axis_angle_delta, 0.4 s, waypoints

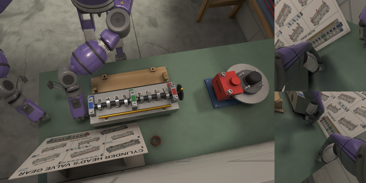R 565 -314 16, 0 0 -100, 77 64 0, 0, tips 15 37 124, 16 60 126, 6 44 64, -10 42 56. L 591 -147 20, 0 1 -100, -100 -8 0, 0, tips 15 -36 124, 16 -60 125, 7 -44 66, -10 -41 58. Base. Camera 843 51 868, -35 9 -93, 19 98 3

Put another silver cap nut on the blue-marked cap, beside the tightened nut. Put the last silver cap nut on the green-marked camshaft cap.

right position: 0.1 0.3 0.7; rotation: 0.27 0.34 -0.90 0.5; thumb: 0.1 1.2 -0.4; index: 0.2 -1.1 -0.4; middle: 0.0 0.1 -0.1; ring: 0.0 0.1 0.0
left position: 0.0 0.2 8.2; rotation: -0.07 0.00 -1.00 5.3; gripper: 0.1; thumb: 0.1 -1.0 -0.3; index: 0.1 0.9 -0.3; middle: 0.0 0.0 -0.3; ring: 0.0 0.0 -0.1
base: 0.0 0.0 0.0
